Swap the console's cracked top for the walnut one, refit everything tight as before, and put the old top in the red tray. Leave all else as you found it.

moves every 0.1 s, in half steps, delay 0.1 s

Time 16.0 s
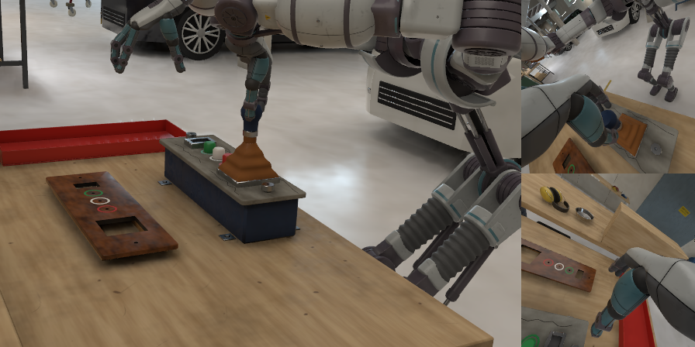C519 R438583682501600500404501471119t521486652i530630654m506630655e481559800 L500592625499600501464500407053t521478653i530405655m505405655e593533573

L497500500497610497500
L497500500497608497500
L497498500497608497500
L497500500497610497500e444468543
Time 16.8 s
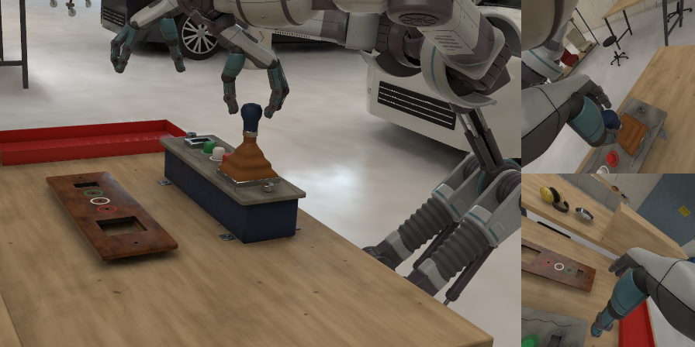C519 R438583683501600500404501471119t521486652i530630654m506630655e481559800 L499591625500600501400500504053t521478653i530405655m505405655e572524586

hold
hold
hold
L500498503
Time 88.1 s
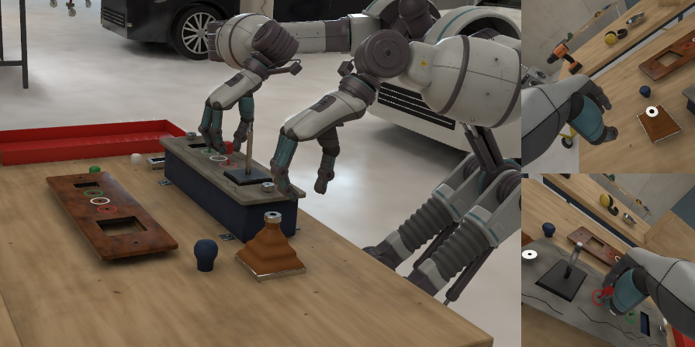C519 R485617649500600500412500453016t521538652i531574654m506575654e480577775 L524606548500600500588500547043t522473653i530410654m506410655e660572566

R408492570t502519494i499487495
R402500573t502518495i499487496m501493497
R404506572t502517495i499488496
R407510572t502517496i499489497
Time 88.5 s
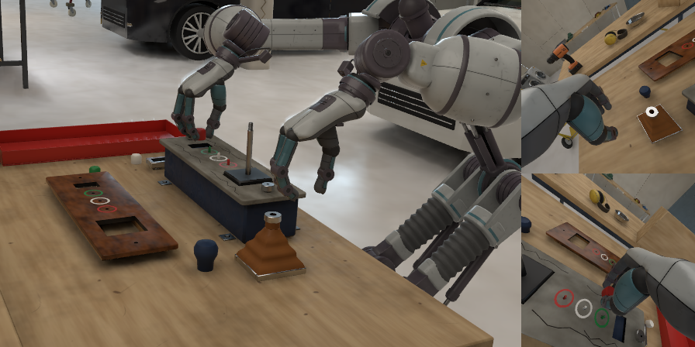C519 R465616664500600500412500453017t520537653i530574654m506575654e480576794 L524606548500600500588500547043t522473653i530410654m506410655e660572566

R407516572t502516496m500494498
R407522572
R408530570
R409538569i500490497
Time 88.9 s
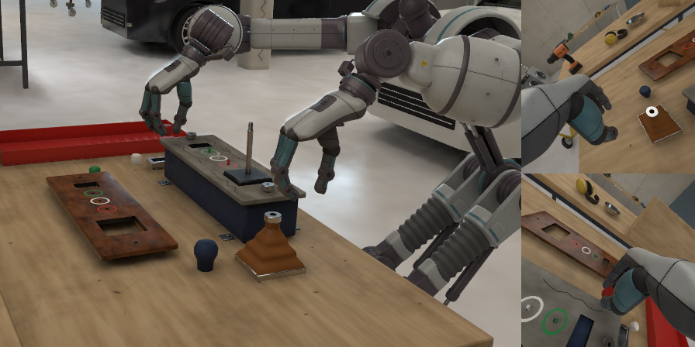C519 R448619678501600500412501453018t520537653i530574655m505575654e482578805 L524606548500600500588500547043t522473653i530410654m506410655e660572566

R413552564
R422566558
R437582548
R455592534
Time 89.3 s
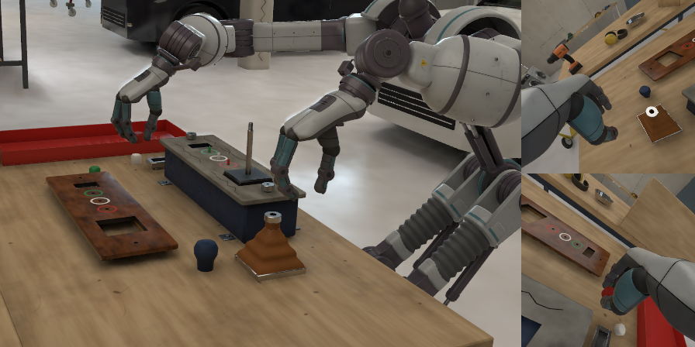C519 R427632693501600500412501453018t520537653i531574655m505575654e485585817 L524606548500600500588500547043t522473653i530410654m506410655e660572566

R475582518
R489564506t503515496
R499544501
R501526499
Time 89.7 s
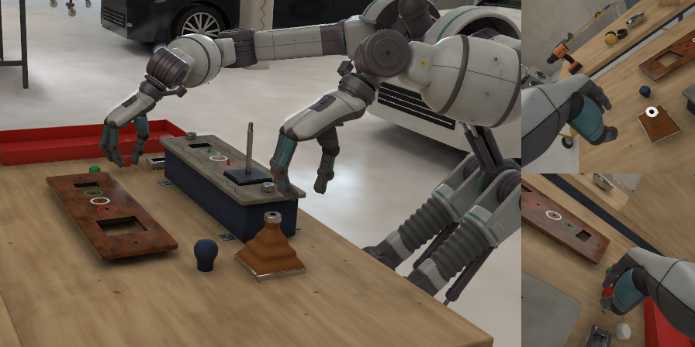C519 R422648697501600500412501453018t521537653i531574655m505575654e487591818 L524606548500600500588500547043t522473653i530410654m506410655e660572566

R501512499
hold
hold
R500502500t502512497i499493497m501496498 L494500519500532500500t500499500m500501500
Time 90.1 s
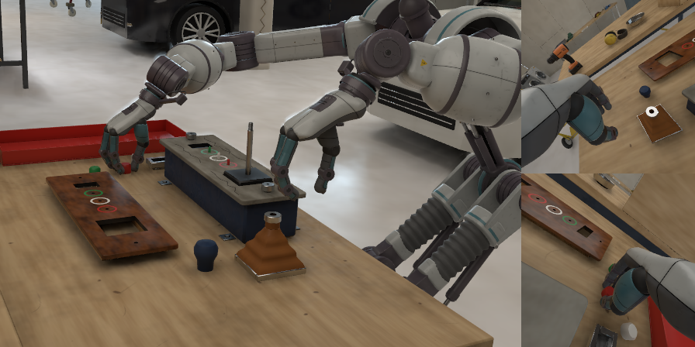C519 R422650697500600500412500453018t521537653i531574655m505575654e487592818 L524606548500600500588500547043t522473653i530410654m506410655e660572566

R500500500t501504499i500498499m500499499 L490500537500566500500i500502501
Rt500499500i500501500m500501500 L489500544500580500500
L489500547500584500500i500501500
Rt500499500m500501500 L488500549501588499500
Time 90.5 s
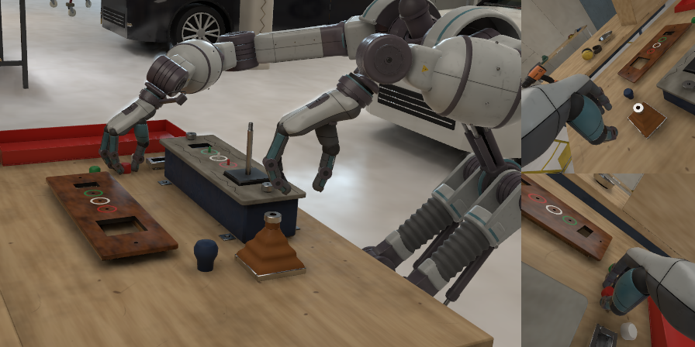C519 R422650697500600500412500453021t521535653i531576655m505576654e487592818 L522606556500600499600500501041t522472653i530412655m506411655e658568565

Ri500501500m500501500 L488500549501588499500e456424492
R500490500500504500500t500498500i500503500m500503500 L488500549501588499500e440424494
R500470500500512500500t500494500i500510500m500508500 L488504551501588499500e426418497
R500454500500528500500t500491500i500513500m500511500 L485502552503590500500e412418501
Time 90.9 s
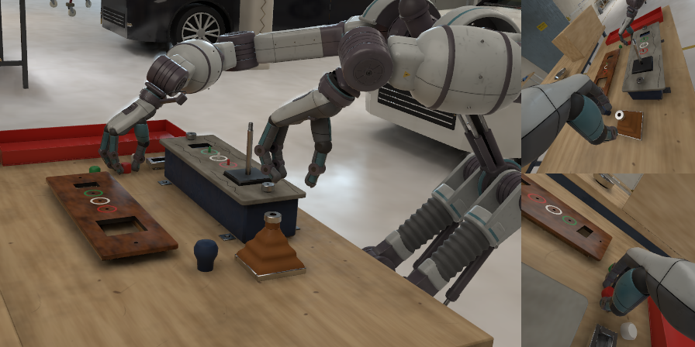C519 R422649697500600500411500455025t521533653i531578655m505579654e487591817 L520607566500600499580499440041t522472653i530412654m506411655e646551564

R503452500500562500500t500494500i499509500m500508500 L485502554501596499500e395428504
R504454498500590500500t500498500i499503500 L485506557501600499500e383436509
R506456497500602500500t500501500 L484508556501600496500e379442516
R508456497501604501500e478474398 L484508556500600497500
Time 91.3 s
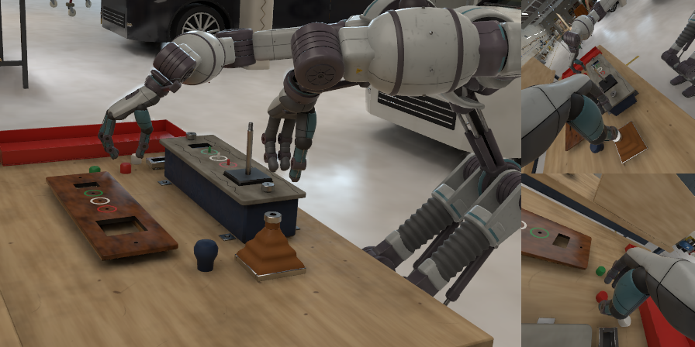C519 R423640697501600499400500495042t521526653i530589655m505588654e484589810 L517607577499600499529500404041t522472653i530412654m506411655e630541565

R514458499503604500500e476432396 L485510557500600497500
R517456499504604498500e479394393 L487510559500600497500
R520456499504604498500e487386393 L488512557500600497500
R524458498503602500500e499388404 L487516556500600497500
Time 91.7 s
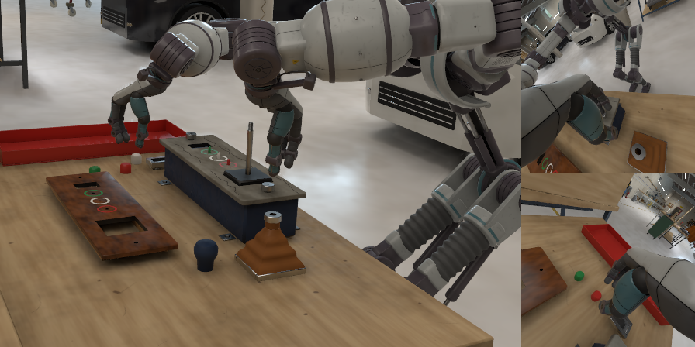C519 R426630697500600498432501574040t521527653i530588655m505588654e479570784 L514609590499600500448500415041t522472653i530412654m506411655e601531571

R528462499503600500500e508384406 L487520553497598497500
R530464500501600499500e515388413 L486524550497596497500
R533466500501602499500e520410426 L491532546499598499500e458488521
R535470500500602497500e518436443 L492540539499594499500
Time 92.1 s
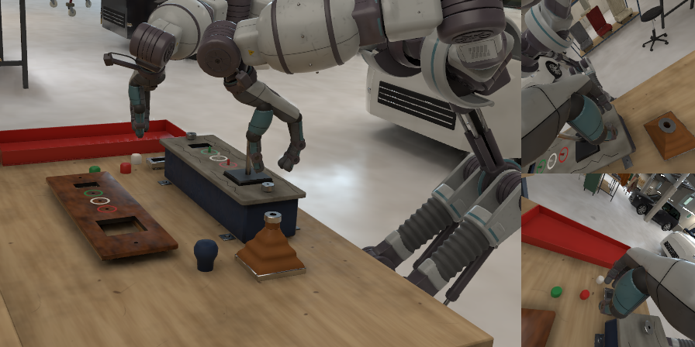C519 R432622697499600499501501600040t521527653i530588655m505588654e482548767 L511614601500600500404500472041t522472653i530412654m506411655e585528578

R538478500500604497500e512468470 L495550523497576497500
R538478500500604497500e508470491 L495546512499552499500
R541484500498604496500e501482517 L499538504500526500500
R542486498497604497500e493492546 L501526501
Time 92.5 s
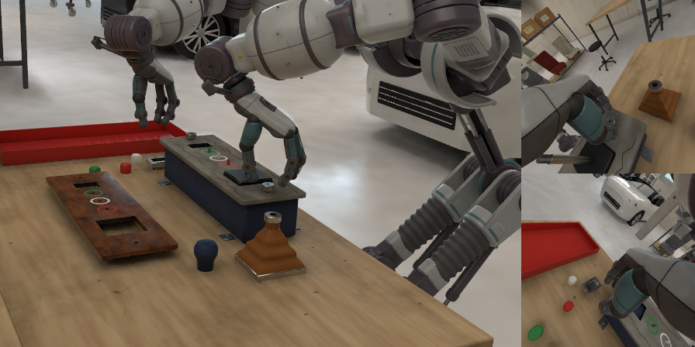C519 R439618697498600500564501577040t521527653i530588655m505588654e484542763 L510623605501600500402500519041t522472653i530412654m506411655e580529580

R545492501497604497500 L503514500
R543490501497602497500 L500506500
R543496501497600497500 L500506500500500500500
R542496498496600496500
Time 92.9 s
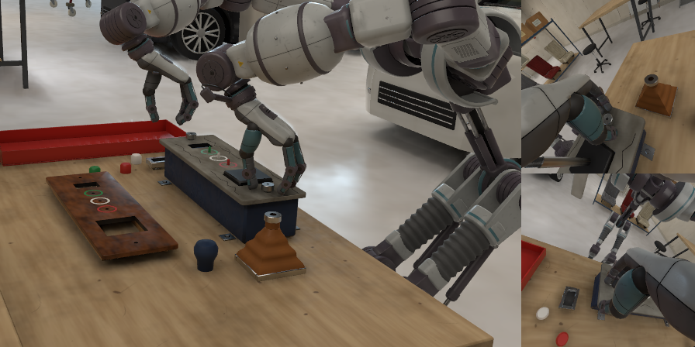C519 R450616696498600501600502501040t521527653i530588655m505588654e483539784 L510626606500600500403500523041t522473653i530412654m506411654e579530580

R544496497494602497500 Lt499500500
R544500500494604497500
R541510500494604497500 Lm499501500
R535520500496600499500
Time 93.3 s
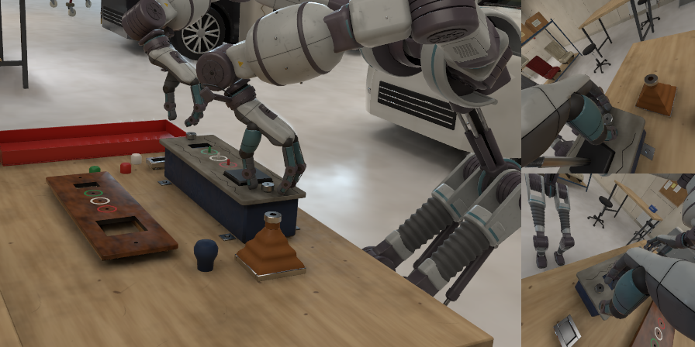C519 R460616696499600502573502431040t521527653i530588655m505588654e487533808 L510626606500600500403500523041t522472653i530412654m506411654e579530580

R521532501494584500500 Li500500501
R510540498494562500500e519486545
R503540500496534499500e505508524 Lt499500500i500500501
R499532499e498516509 Lm501499500
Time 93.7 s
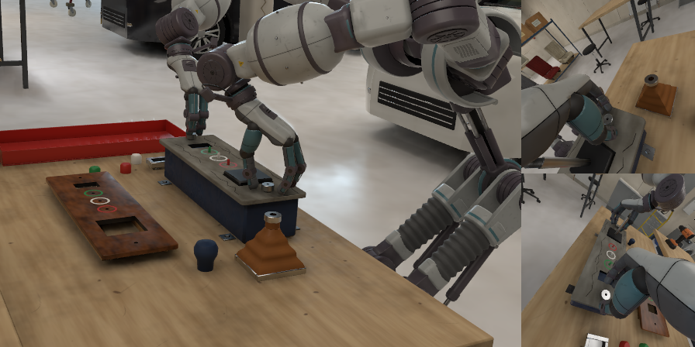C519 R464623696500600501526501403040t521527653i530588655m505588654e491528818 L510626605500600500403500523039t521472653i530413655m505412654e579530580

R499516499
hold
hold
hold
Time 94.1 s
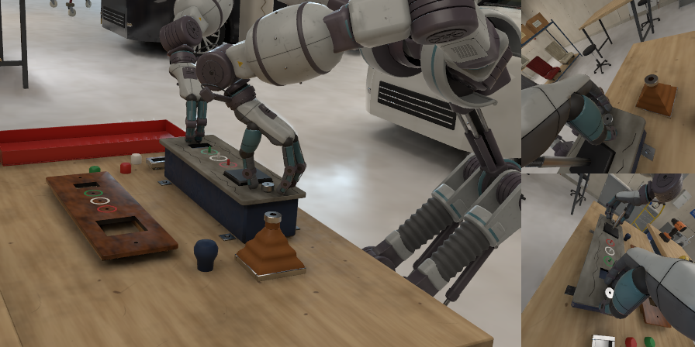C519 R464625696500600500524500403040t521527653i529588655m505588654e491530818 L510625606500600500403500523040t521472653i530413655m506411654e579530580

R497506500500498500500t500503500i500497500m500497500 L499506499501496501500t500496500i500505500m500503500
R497506500500496500500t500505500i500495500m500495500 L499506499501494501500t500495500i500507500m500505500
R497504500501496501500m500495500 L499506499501494501500t500495500i500508499m500505500
Rt500499500i500494500m500495500 Lt500495500i500509499m500505500
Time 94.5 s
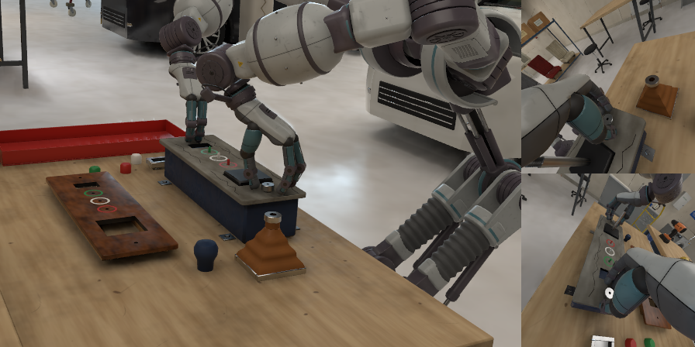C519 R464625696500600499526499403035t521529653i529585655m505585654e491530818 L510625605500600500402501521033t521468653i530415656m506415654e579530580

Ri500494500m500495500 L496504499t500496500i500508499m500505500
R499504501501498499500t500498500i500494500m500495500 L499504499500498500500t500496500m500505500
R499504501i500493500m500495500 L499502499t501495500i500505500m500505500
R499504501500498500500i500493500m500495500 L500502500500498500500t501495500i499500500m500505500
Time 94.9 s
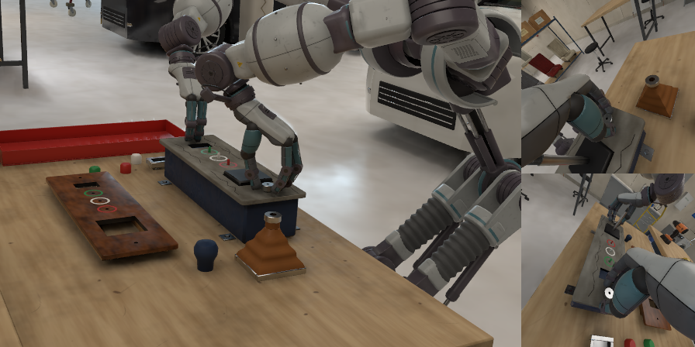C519 R464625696500600500527500404031t521528653i529580655m505579654e491531818 L510626605500600500402500520023t520465653i530423655m506421655e579530580

R497502500i500493499m500495500 Lt501494500m500505500
R499502501501498501500i500492499m501500500 L499502499500496500500t501488496i500509497m500503498
Rt501507499i500495498m501498499 L499500499t503476492i500518494m500506496
R497502503500498500500t502520496i500488495m500494497 Lt504467487i500523491m500510495
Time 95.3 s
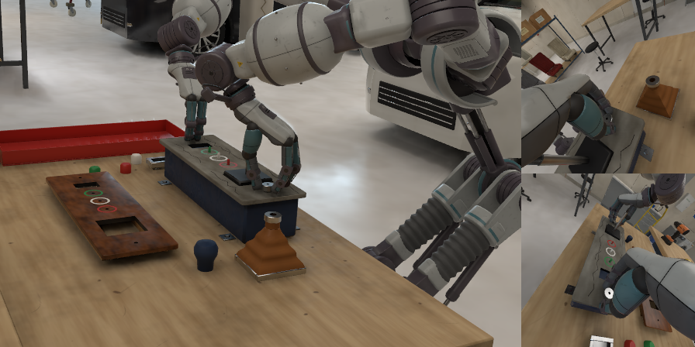C519 R464625695500600500528500404026t521529653i530573655m506576655e490531818 L510626605500600500402500518017t521462653i530425654m506423655e579530580

R497500503t503530491i500481492m500489495 L500498500501498499500
Rt503528490i499479491m500489495 Li498521492m501511496
R497498503501498501500t502528490i499477491m501488495 L500498500500498500500
R497496503501492501500 L500496500499492501500
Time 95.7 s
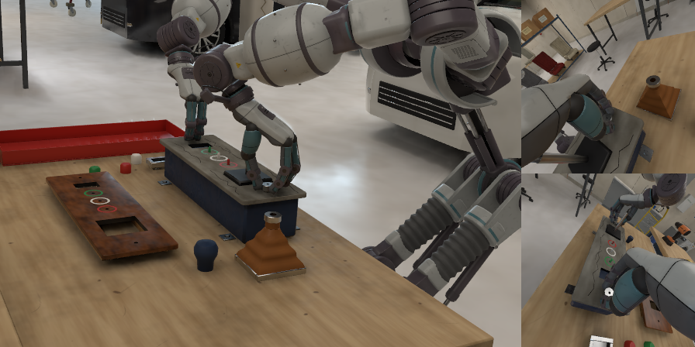C519 R464625696500600500529500404014t522538652i530572654m505574654e490531818 L510626605501600500401501517015t520460653i530426654m506424654e579530580

R496498502500458500500 L501496501500458500500
R497498503500420500500t503525491i496482492m501489496 L501498501501420501500
R496498502503400500500t504522493i495485493m501491496 L501498501501400501500
R496498499503394500500t504525492i495482492m501489496 L501498501501396501500
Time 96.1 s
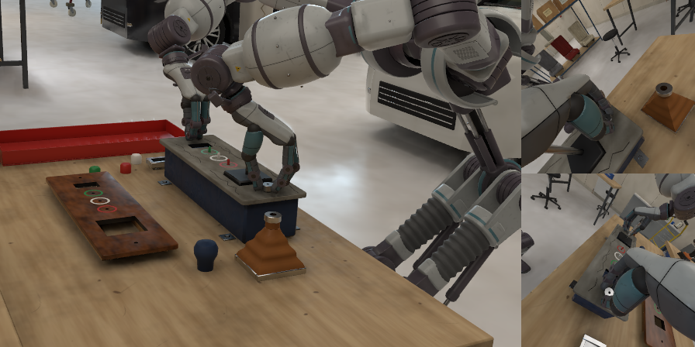C519 R464625696500600499564500424013t521538652i533569654m506573654e485542810 L510626605500600499403500476015t519460653i529426654m506424654e583533577

R496498499503392500500t505528490i497479491m501488495e476524391 L501498501501394501500
R496498499503394500500t504528490i499478490m501489495 L501498501503394503500
R496498496503394500500 L500498503503394503500
R496498496503394500500e498498402 L499498501503396503500
